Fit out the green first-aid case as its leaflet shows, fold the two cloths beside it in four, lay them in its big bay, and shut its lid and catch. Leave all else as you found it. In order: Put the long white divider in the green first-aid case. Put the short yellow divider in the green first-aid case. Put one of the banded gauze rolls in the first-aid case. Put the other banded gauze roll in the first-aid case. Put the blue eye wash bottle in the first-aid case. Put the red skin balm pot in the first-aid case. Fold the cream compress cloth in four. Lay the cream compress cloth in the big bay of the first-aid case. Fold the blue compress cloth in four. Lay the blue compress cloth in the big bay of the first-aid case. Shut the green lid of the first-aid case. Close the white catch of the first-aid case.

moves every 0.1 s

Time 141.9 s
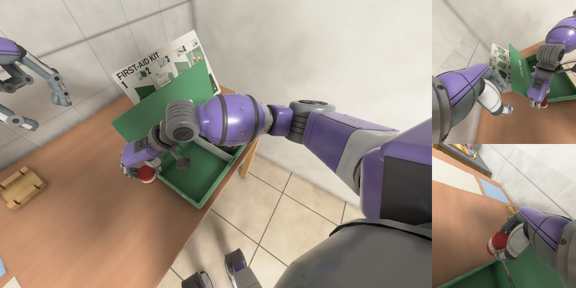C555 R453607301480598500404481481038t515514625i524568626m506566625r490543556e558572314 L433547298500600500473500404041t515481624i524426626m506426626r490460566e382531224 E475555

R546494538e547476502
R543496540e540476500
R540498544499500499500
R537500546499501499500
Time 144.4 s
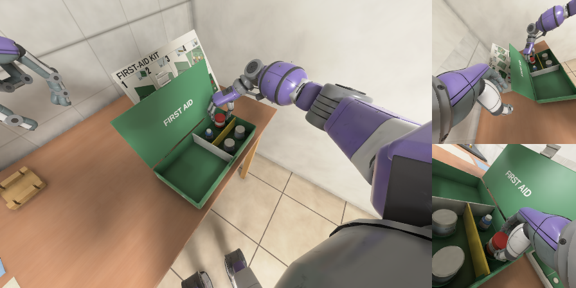C555 R505625370483599496403483483038t515514625i524568626m506566625r490543556e568564316 L433547298500600500473500404041t515481624i524426626m506426626r490460566e382531224 E475555

R500506501499500500500
R500506501
R500505500
R500506500
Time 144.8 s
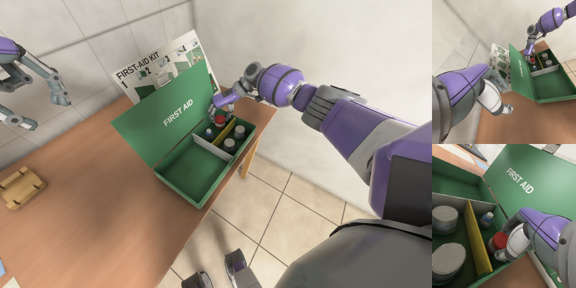C555 R505627370483598495403483483038t515514625i523568625m506566625r490543556e566565316 L433547298500600500473500404041t515481624i524426626m506426626r490460566e382531224 E475555

R500506500
R500506500
R500505500
R500505500
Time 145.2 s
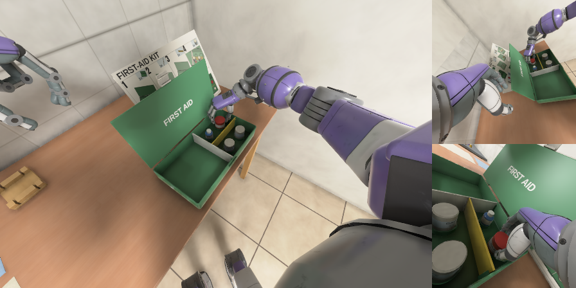C555 R505629370483598495403483483038t515514624i523568625m506566625r490543556e565566316 L433547298500600500473500404041t515481624i524426626m506426626r490460566e382531224 E475555

R500500500
hold
hold
hold
hold
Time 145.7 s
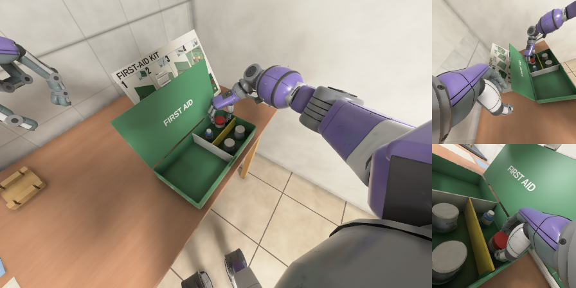C555 R505629370483599495403483483038t515514624i523568625m506566625r490543556e565566316 L433547298500600500473500404041t515481624i524426626m506426626r490460566e382531224 E475555

hold
Rt500512499i500494499
Rt500505500i500497500m500498500
Rt500499500i500501500m500501500
Rt500499500m500501500
Rt500498500i499502500m500502500
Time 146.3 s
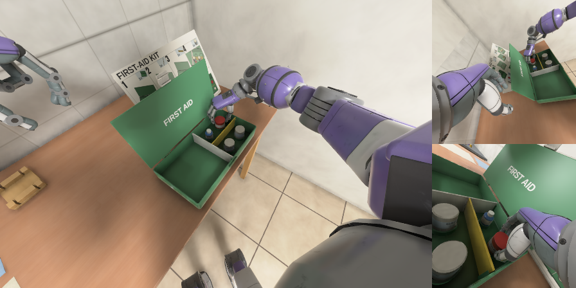C555 R505629370483599495403483483041t514512624i523570626m506567625r490543556e565566316 L433547298500600500473500404041t515481624i524426626m506426626r490460566e382531224 E475555

Rt500498500i500502500m500502500
Rt500496500i500505500m500505500
Rt500495500i500510500m500512500r500498505
Rt500498500i500509500m500513500r500497506
Rt501502500m500513500r500498508
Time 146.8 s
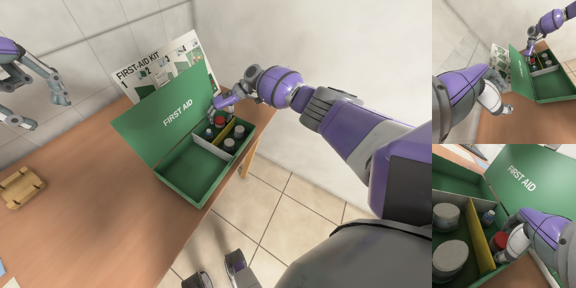C555 R505629370483598495403483483054t514508625i523579626m506576625r490541559e565566316 L433547298500600500473500404041t515481624i524426626m506426626r490460566e382531224 E475555

Rt501505500m500510500r500499506
Rm500508500
R499499500r500500502
R500488500t500501500m500503500
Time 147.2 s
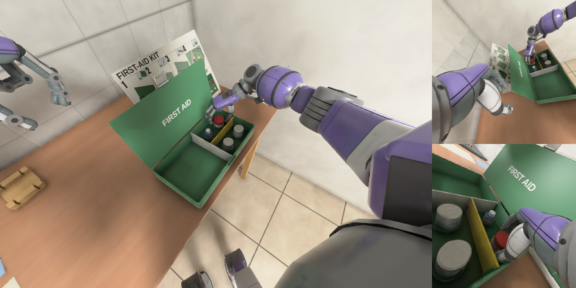C555 R505629370483598495403483483055t515513625i523580626m507585625r490540565e565566316 L433547298500600500473500404041t515481624i524426626m506426626r490460566e382531224 E475555

R500473500t500502500i500499500r500500501
R502465495m500496500
R504465486
R510473470m500495500
